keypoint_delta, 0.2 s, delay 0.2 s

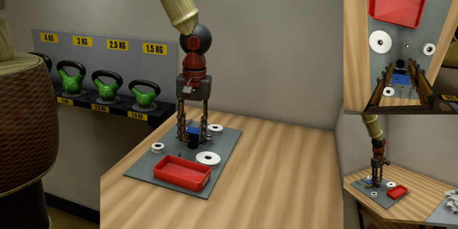R 69 394 788, 2 100 8, -97 0 23, 44. Base. Camera 1303, 1 39 92, 100 -2 0

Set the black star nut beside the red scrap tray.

R503515500501500502501500502 B500500500
